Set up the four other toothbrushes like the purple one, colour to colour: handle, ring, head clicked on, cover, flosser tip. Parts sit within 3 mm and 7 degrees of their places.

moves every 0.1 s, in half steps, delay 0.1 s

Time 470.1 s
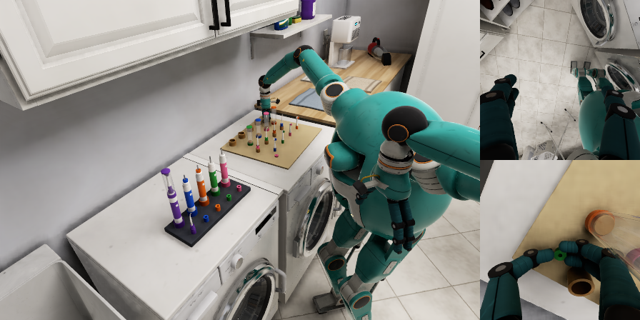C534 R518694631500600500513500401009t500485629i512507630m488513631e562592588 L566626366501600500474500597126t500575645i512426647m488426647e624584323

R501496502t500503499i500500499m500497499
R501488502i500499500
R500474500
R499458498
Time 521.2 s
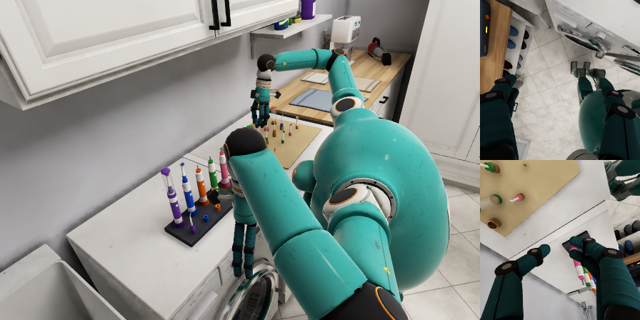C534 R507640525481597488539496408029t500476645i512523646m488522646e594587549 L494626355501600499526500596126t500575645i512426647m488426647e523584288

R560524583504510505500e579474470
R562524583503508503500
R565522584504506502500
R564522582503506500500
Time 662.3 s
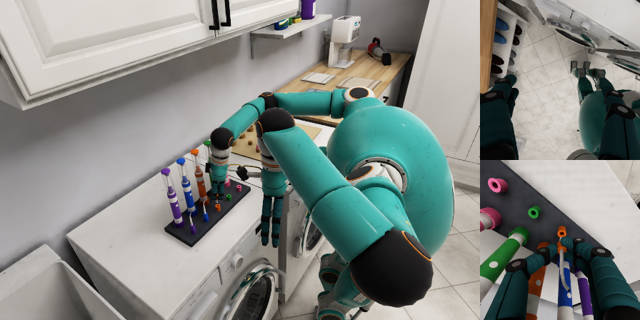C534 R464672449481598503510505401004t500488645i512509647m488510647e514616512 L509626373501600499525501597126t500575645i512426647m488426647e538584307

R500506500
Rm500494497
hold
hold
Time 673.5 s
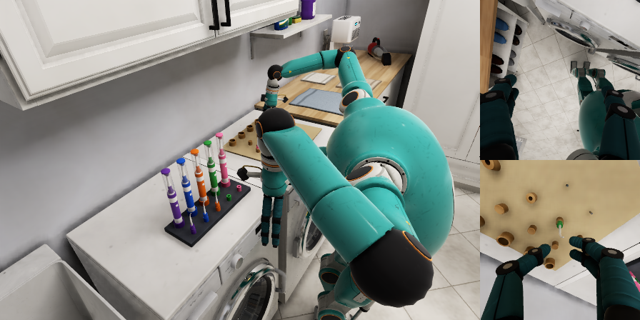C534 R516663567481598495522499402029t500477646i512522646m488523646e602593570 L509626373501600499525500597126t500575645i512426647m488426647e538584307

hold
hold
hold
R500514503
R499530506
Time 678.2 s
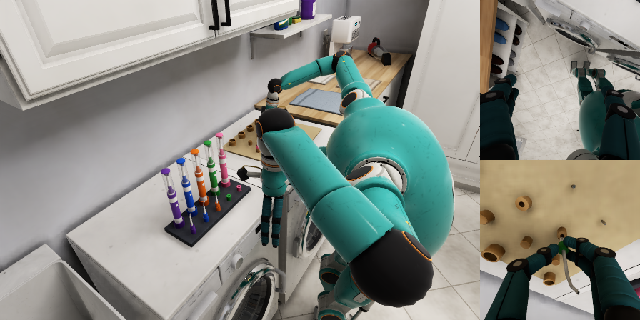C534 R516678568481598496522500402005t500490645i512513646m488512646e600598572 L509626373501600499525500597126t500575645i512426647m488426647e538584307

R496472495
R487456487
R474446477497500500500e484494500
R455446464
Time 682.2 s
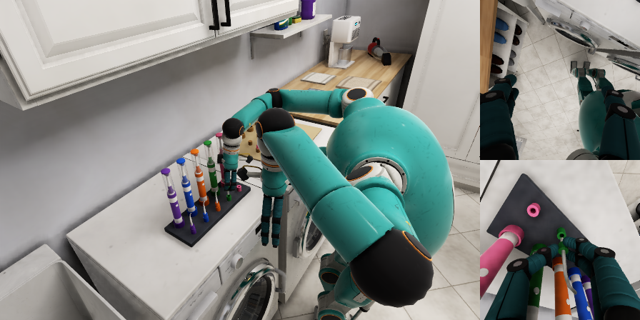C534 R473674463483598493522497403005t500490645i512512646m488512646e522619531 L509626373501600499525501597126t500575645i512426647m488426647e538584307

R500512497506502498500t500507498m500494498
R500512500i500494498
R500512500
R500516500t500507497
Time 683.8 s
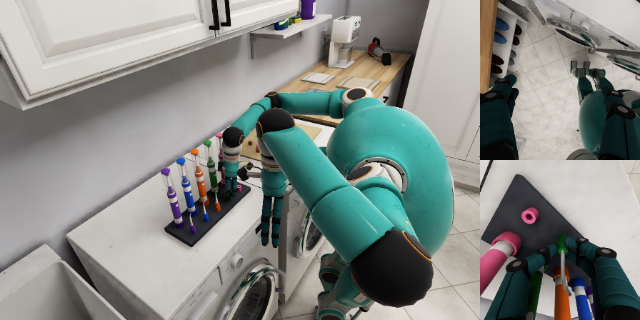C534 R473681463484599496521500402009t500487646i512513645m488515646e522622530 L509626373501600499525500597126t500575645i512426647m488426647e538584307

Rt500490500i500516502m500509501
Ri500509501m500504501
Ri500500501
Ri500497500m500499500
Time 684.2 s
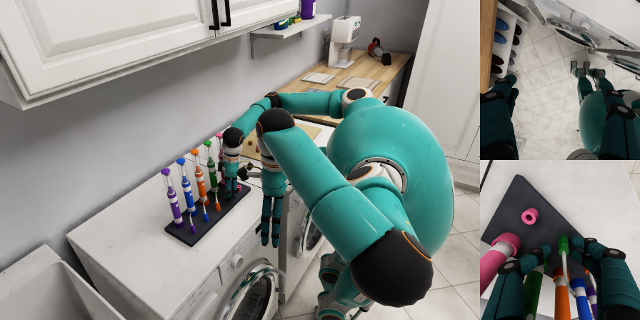C534 R473681463484599497521500402030t500477646i512526647m488523647e522622530 L509626373501600499525500597126t500575645i512426647m488426647e538584307

Ri500497500
hold
hold
hold
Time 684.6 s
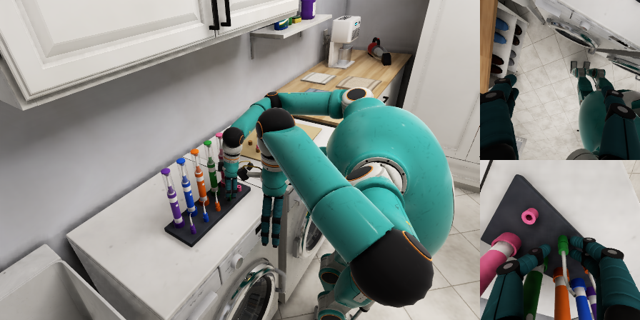C534 R473681463484599497521500402029t500477646i512523647m488523647e522622530 L509626373501600499525500597126t500575645i512426647m488426647e538584307

hold
hold
R500488500
R500470500
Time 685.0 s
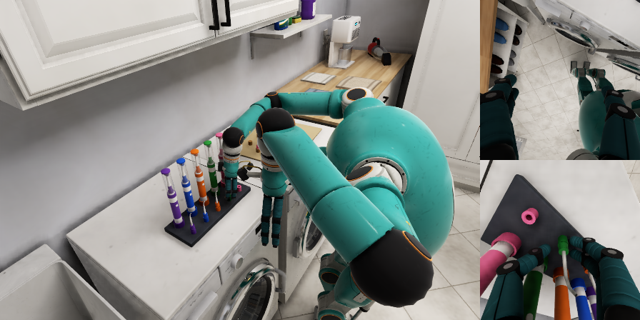C534 R473681463484599497521500402029t500477646i512523647m488522647e522622530 L509626373501600499525500597126t500575645i512426647m488426647e538584307

R499442498
R500420500
R500416500
R504424502
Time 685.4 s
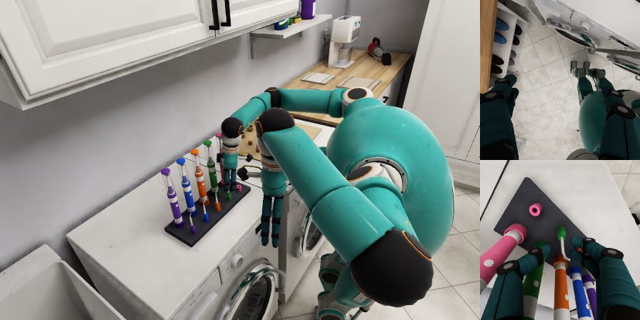C534 R473669463484599497521500402029t500477646i512523647m488522647e521616530 L509626373501600499525500597126t500575645i512426647m488426647e538584307

R516438510
R530452522
R541466541
R545474562
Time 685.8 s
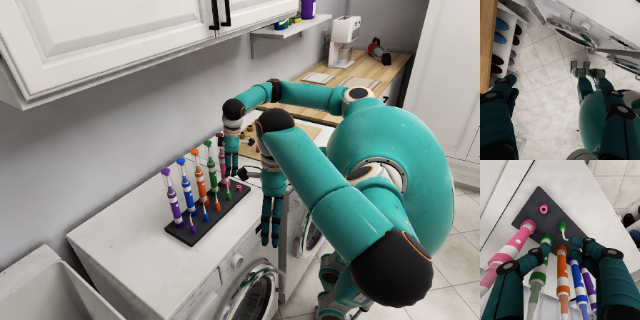C534 R478654466484599497521500402029t500477646i512523647m488522647e525608536 L509626373501600499525500597126t500575645i512426647m488426647e538584307

R543490581500500500500
R538502595e567496580
R532508603500500500500e577496579
R527508604500500503500
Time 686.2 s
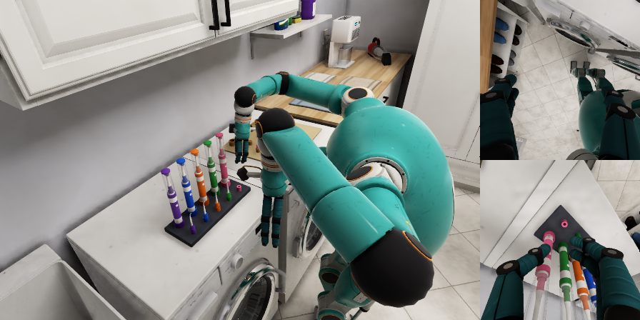C534 R487653485483599497521500402029t500477646i512523647m488522647e539607553 L509626373501600499525500597126t500575645i512426647m488426647e538584307

R526508605
R527506607
R529496605501498502500
R531488601
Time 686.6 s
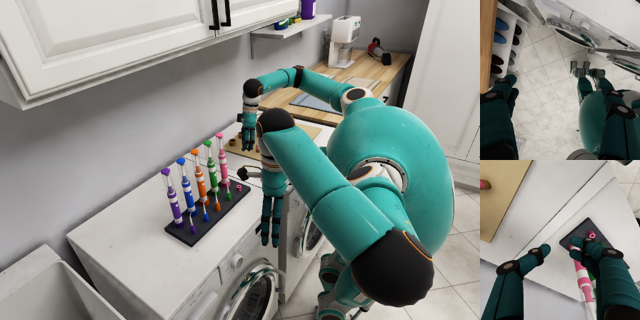C534 R493654509482598496521500402029t500477646i512523647m488522647e559606566 L509626373501600500525500597126t500575645i512426647m488426647e538584307

R532484600
R535486603500500500500
R535496603501500502500
R531510599
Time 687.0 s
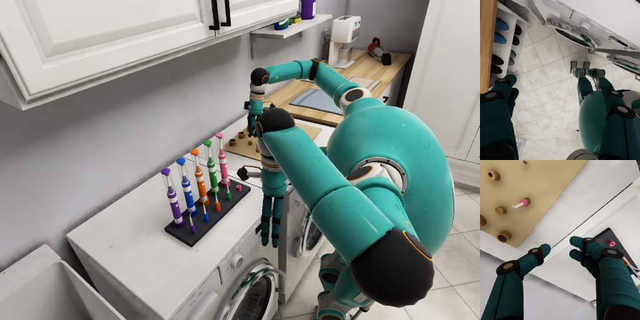C534 R500651531481598496522500402029t500477646i512523647m488522647e579601571 L509626373501600499525500597126t500575645i512426647m488426647e538584307

R525526585
R517536566
R510540538
R505538519
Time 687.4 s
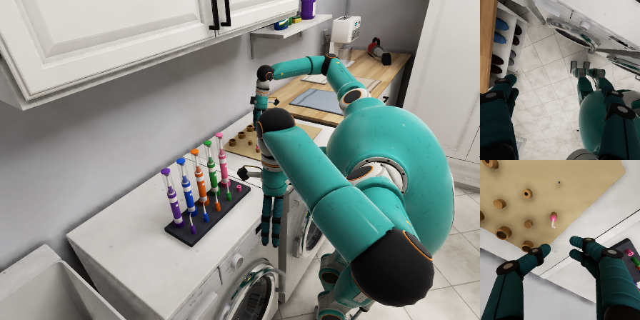C534 R505657548481598495522499402029t500477646i512523647m488522647e589600572 L509626373501600499525500597126t500575645i512426647m488426647e538584307

R502526506
R500514500
R499508498
hold
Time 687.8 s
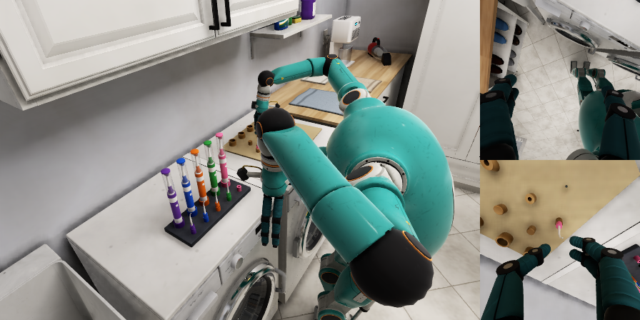C534 R505662549481598495522500402029t500477646i512523647m488522647e589601572 L509626373501600499525500597126t500575645i512426647m488426647e538584307

R500502500
R500502500
hold
hold
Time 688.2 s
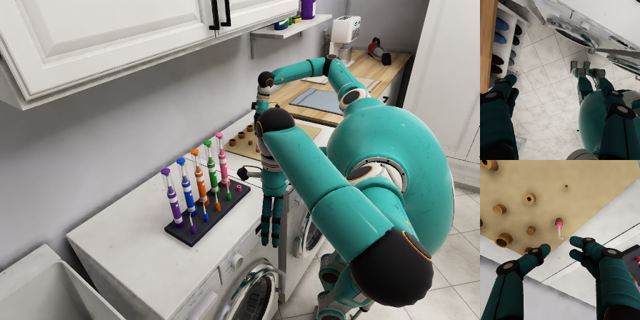C534 R505663549481598496522500402029t500477646i512523647m488522647e589601572 L509626373501600499525500597126t500575645i512426647m488426647e538584307

hold
R499512506
R499528508
R499550506
R500566503e494516502
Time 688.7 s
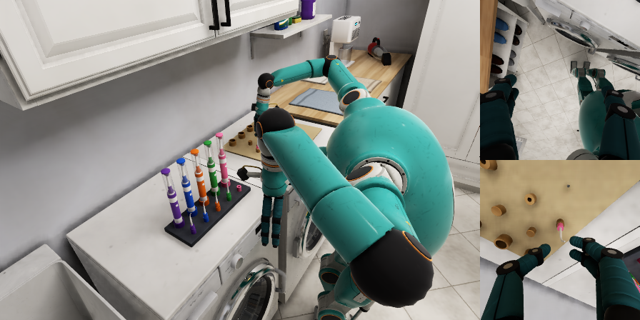C534 R505666550481598495522500402029t500477646i512523647m488522647e589602573 L509626373501600499525500597126t500575645i512426647m488426647e538584307

R501570502e494516502
R500560500
R500540500
R501522502
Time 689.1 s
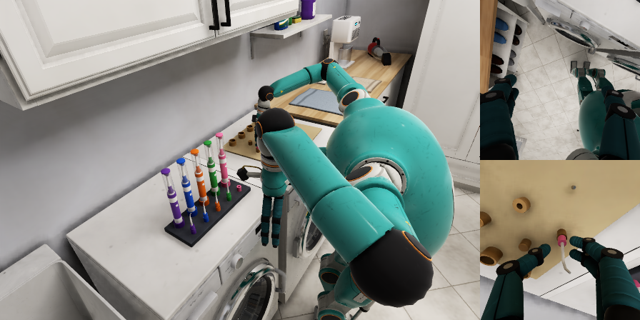C534 R505682550481598495522499402029t500477646i512523647m488522647e587607573 L509626373501600499525500597126t500575645i512426647m488426647e538584307

R501512502503500500500
R500508500
R499504498500500500500
hold
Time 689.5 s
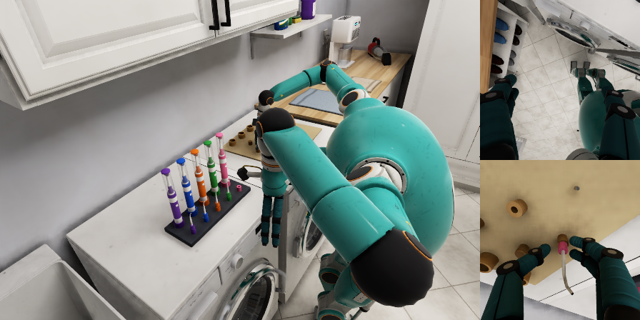C534 R505684550481598496522500402029t500477646i512523647m488522647e586608573 L509626373501600499525500597126t500575645i512426647m488426647e538584307

hold
Rt500505500i500495500m500495500
R499500498t500506500m500494500
Rt500506500i500494500m500494500
Rt500506500i500494500m500494500
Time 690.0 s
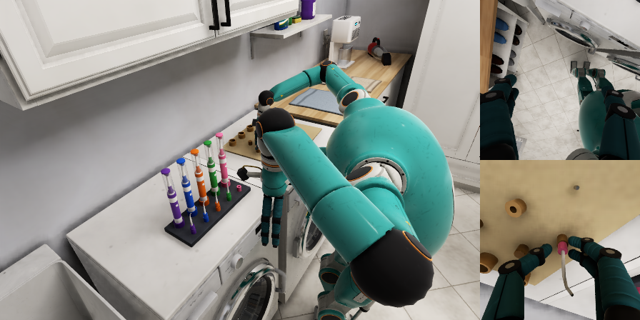C534 R505684550481598496522500402022t500480646i512520647m488519647e586608573 L509626373501600499525500597126t500575645i512426647m488426647e538584307

Rt500506500i500494500m500494500
Rt500506500i500494500m500494500
Rt500506500i500494500m500494500
Rt500501500i500494500m500494500
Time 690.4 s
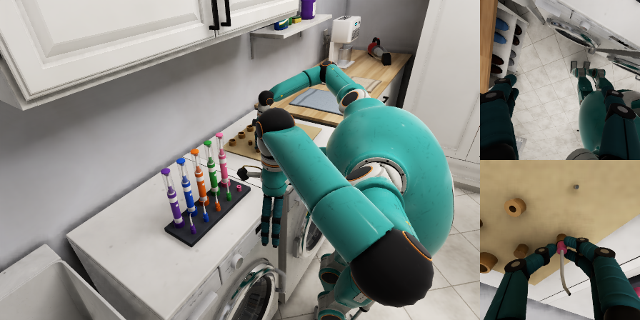C534 R505684550481598496522500402009t500487646i512513647m488512647e586608573 L509626373501600499525500597126t500575645i512426647m488426647e538584307

Rt500503499i500497499m500497499
R498500501t500506497i500495497m500496497
Rt500510495i500493496m500494496
Ri500492496
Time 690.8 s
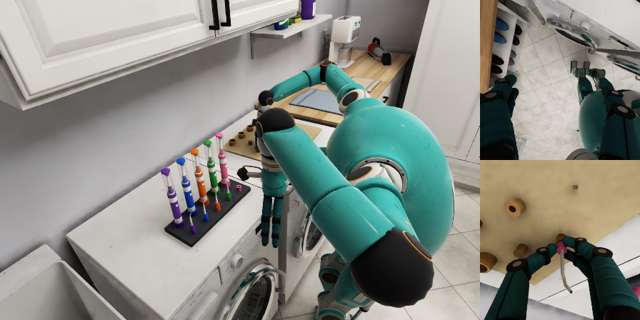C534 R505684550481598496522500402006t500489646i512512647m488511647e586608573 L509626373501600499525500597126t500575645i512426647m488426647e538584307

Rt500507497m500494498
Rt500507497i500491496
hold
Rm500493497
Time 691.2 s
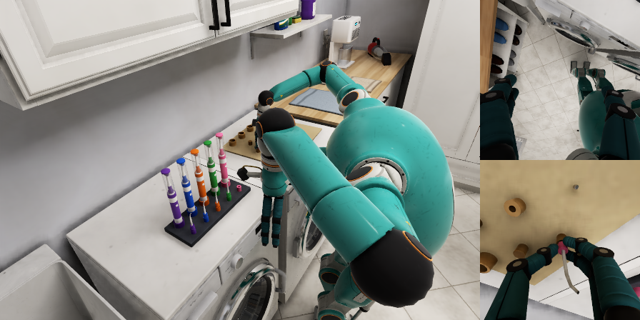C534 R505684550481598496522500402004t500490645i512513647m488511647e586608573 L509626373501600499525500597126t500575645i512426647m488426647e538584307

R498494501
R498486501
R500478500
R502474499t500505498i500494498m500496498
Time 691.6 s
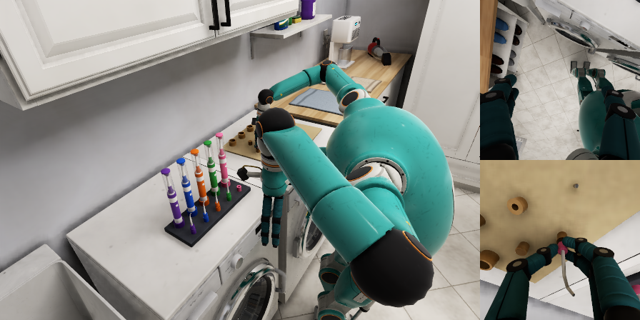C534 R504681550481598496522500402004t500490645i512512646m488510646e587607573 L509626373501600499525500597126t500575645i512426647m488426647e538584307

R500478500
R500486500i500495498
R500492500
R500494500
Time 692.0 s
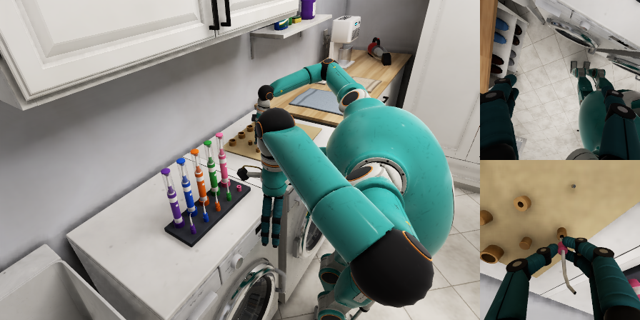C534 R505678550481598496522500402005t500490645i512512646m488511646e587606573 L509626373501600499525500597126t500575645i512426647m488426647e538584307

R500496500
hold
hold
R499488496
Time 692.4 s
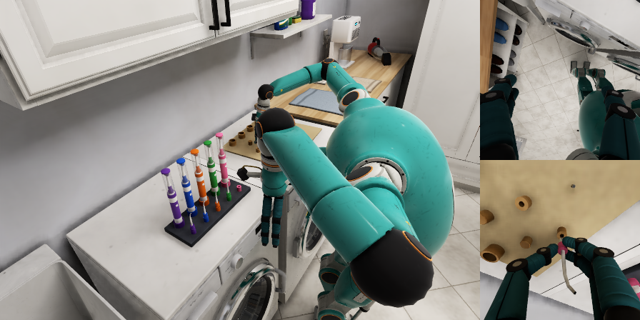C534 R505677550481598496522500402005t500490645i512512646m488511646e587605573 L509626373501600499525500597126t500575645i512426647m488426647e538584307

R498476491
R495466478
R492464458
R484470433499500498500
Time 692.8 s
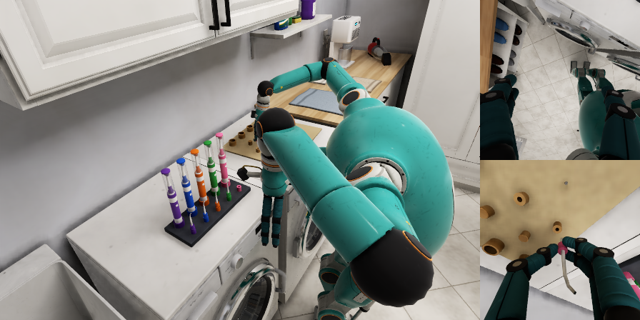C534 R504671547481598496522500402005t500490645i512512646m488511646e587604573 L509626373501600499525500597126t500575645i512426647m488426647e538584307

R479480414
R476488404499500498500
R475494399497500497500e425518484
R475494396497500497500
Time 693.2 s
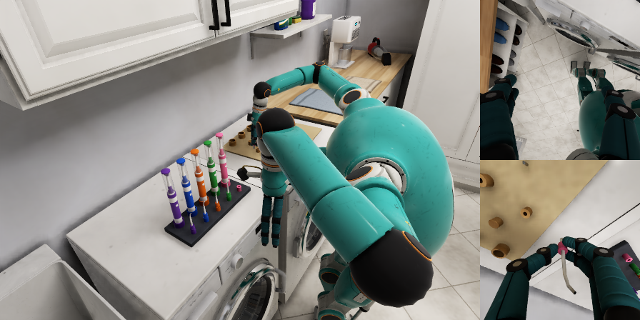C534 R499667525482598495522499402005t500490645i512512646m488511646e571608570 L509626373501600499525501597126t500575645i512426647m488426647e538584307

R477490398497500497500
R481490400497498497500
R481488400
R478488400499500498500
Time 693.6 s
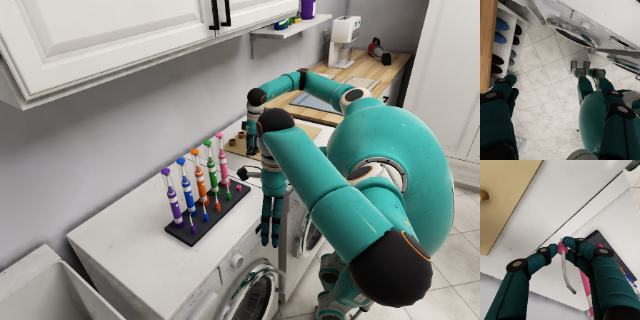C534 R494664502484599495522498403005t500490645i512512646m488511646e553612563 L509626373501600499525501597126t500575645i512426647m488426647e538584307

R475492399
R473500409499500498500
R470510421e436506444
R467522440
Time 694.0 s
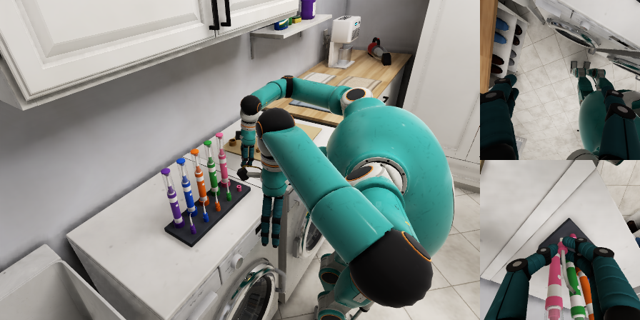C534 R488664482485599495522498403005t500490645i512512646m488511646e536614550 L509626373501600499525501597126t500575645i512426647m488426647e538584307

R467532460
R475538479
R484540493
R493526498
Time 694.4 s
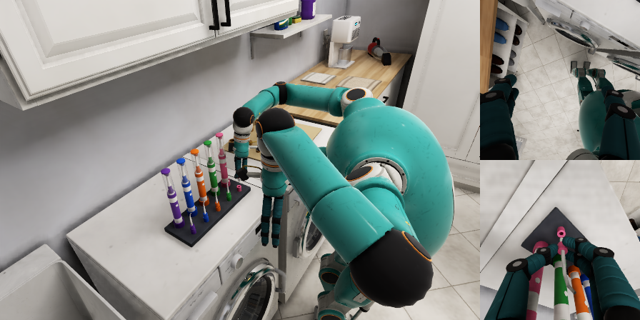C534 R483672476485599494522498403005t500490645i512512646m488511646e531619544 L509626373501600499525500597126t500575645i512426647m488426647e538584307

R498512501
R500504500
R500502500
hold
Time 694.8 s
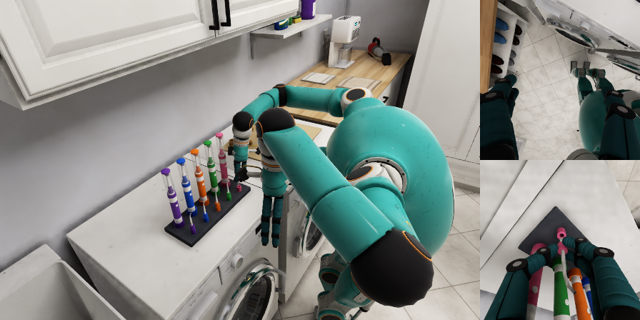C534 R482674476485599494522498403005t500490645i512512646m488511646e531620544 L509626373501600499525500597126t500575645i512426647m488426647e538584307

hold
R500506500502502499500
R502512499502504499500
R502516499
R500516500
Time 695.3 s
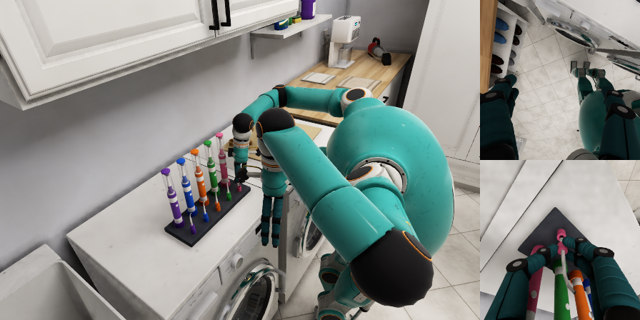C534 R483676476485599495521498402005t500490645i512512646m488511646e531621544 L509626373501600499525500597126t500575645i512426647m488426647e538584307

R500518500
R500522500
R500522500
R500516500
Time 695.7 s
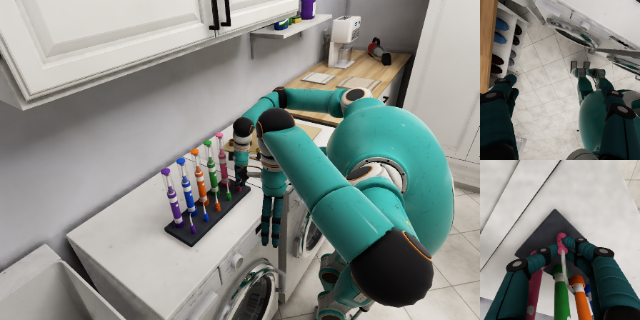C534 R483680476485599495521498402005t500490645i512512646m488511646e531623544 L509626373501600499525500597126t500575645i512426647m488426647e538584307

R500508500
Rt500506498i500494498
Rt500507497m500495498
Rt500508497i500493498m500494498
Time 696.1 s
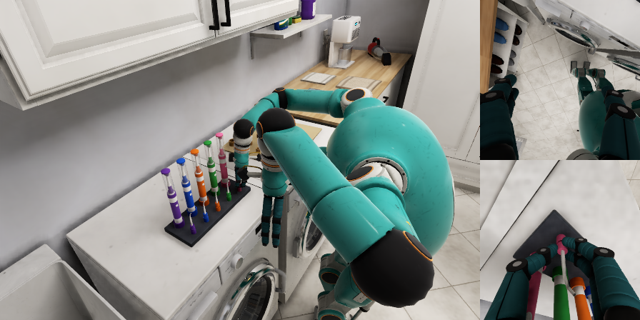C534 R483681475485599495521498402004t500489645i512511645m488510646e531624543 L509626373501600499525500597126t500575645i512426647m488426647e538584307

R500506503502500499500t500506498i500495499m500496499
Rt500502500i500498500m500499500
R500508503t500499500i500501500m500501500
Rt500498500i500502500m500502500
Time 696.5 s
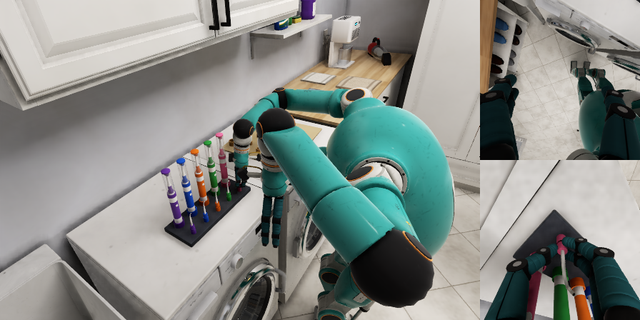C534 R483681476485599495521498402005t500489646i512511646m488511647e531624543 L509626373501600499525500597126t500575645i512426647m488426647e538584307

Rt500497499i500504500m500504499
Rt500496500i500505501m500505500
Rt500489500i500513502m500511500
Rt500491500i500516502
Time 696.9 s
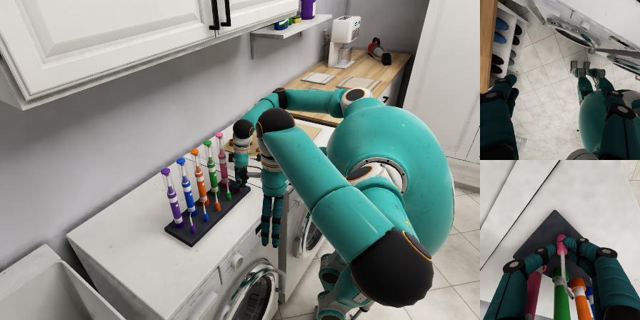C534 R482681476485599495521498402015t500483645i512513644m488517646e531624543 L509626373501600499525500597126t500575645i512426647m488426647e538584307

Ri500517503m500506500
Ri500505501
Ri500498500
Ri500495500
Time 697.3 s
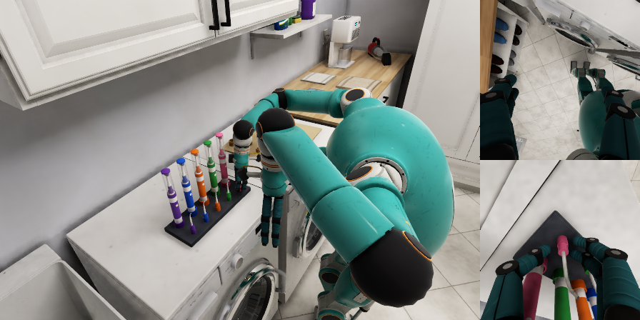C534 R483682476486599495521499402031t500477645i512526647m488523646e531624543 L509626373501600499525500597126t500575645i512426647m488426647e538584307

hold
hold
hold
hold
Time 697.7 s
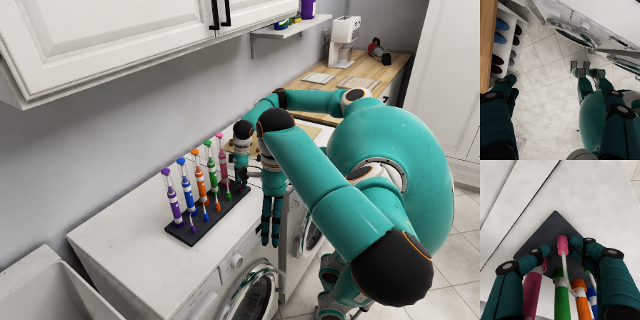C534 R483682476485599495521499402029t500477645i512523647m488523646e531624543 L509626373501600499525500597126t500575645i512426647m488426647e538584307

R502494499t500503500i500496500m500496500
R502490499t500504500i500495500
Rt500504500i500495500m500496500
Rt500504500i500495500m500496500
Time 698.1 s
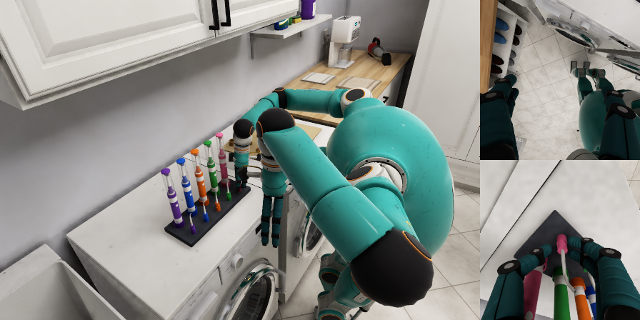C534 R483680476485599495521499402021t500480645i512518647m488519646e531623543 L509626373501600499525500597126t500575645i512426647m488426647e538584307

Rt500504500i500495500m500496500
Rt500504500i500495500m500496500
Rt500504500i500495500m500496500
Rt500504500i500495500m500496500
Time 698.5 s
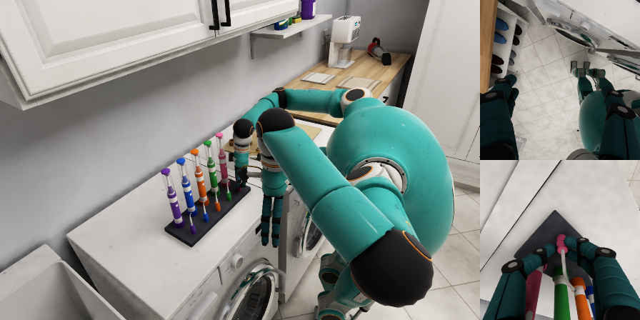C534 R483680476485599495521499402012t500485645i512513647m488515646e531623543 L509626373501600499525500597126t500575645i512426647m488426647e538584307

Rt500504500i500495500m500496500
Rt500504500i500499500m500496500
R500500500t500499500m500495500
Rt500502499i500496499m500498499
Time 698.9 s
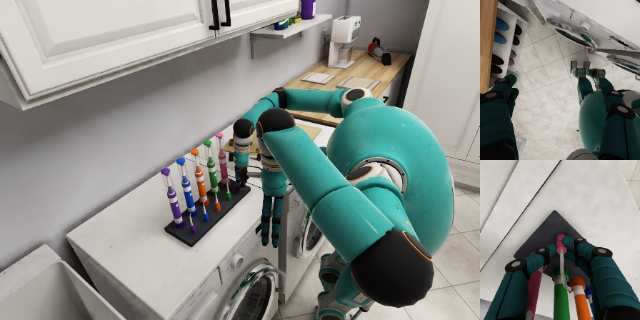C534 R483680476485599495521499402007t500487646i512511647m488512647e531623543 L509626373501600499525500597126t500575645i512426647m488426647e538584307

Rt500506497i500494497m500497498
Ri500494498
Rm500496498
hold
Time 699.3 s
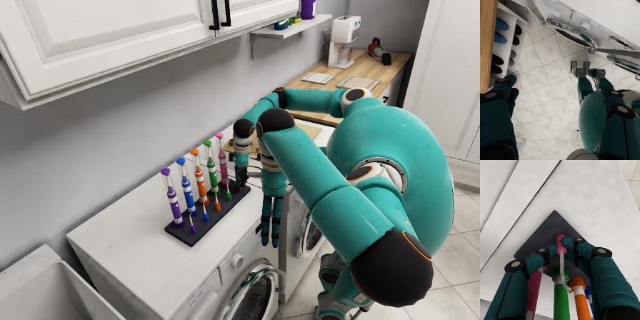C534 R483680476486599495521499402005t500488645i512510647m488511646e531623543 L509626373501600499525500597126t500575645i512426647m488426647e538584307

hold
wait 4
R500500500500504500500t500506498i500494498
R500500500500506500500
hold
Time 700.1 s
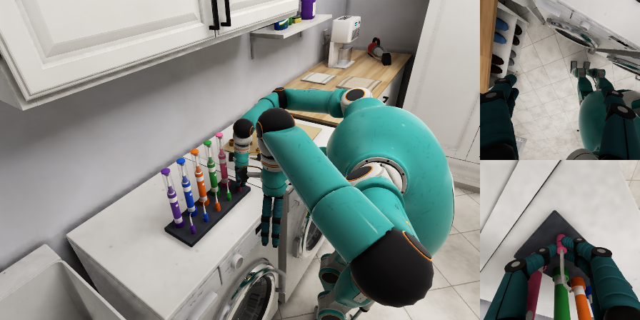C534 R483680476485599496519499402005t500488645i512510647m488511646e531623543 L509626373501600499525500597126t500575645i512426647m488426647e538584307

R500502500
hold
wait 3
Rt500503499i500497499m500498499
R500504500t500501500i500500501m500499500
